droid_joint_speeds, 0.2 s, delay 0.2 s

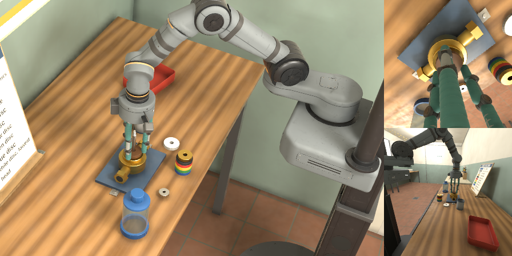R joints -8 -25 48 96 -10 42 21, 553 242 86, 0 0 -100, 1 -100 0, 46. Torso joints 825. Camera 17 1475 1394, 21 -71 -67, -92 -38 12

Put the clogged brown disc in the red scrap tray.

[-0.04, 0.05, -0.40, -0.09, -0.18, 0.57, -0.12, 0.68, 0.000]
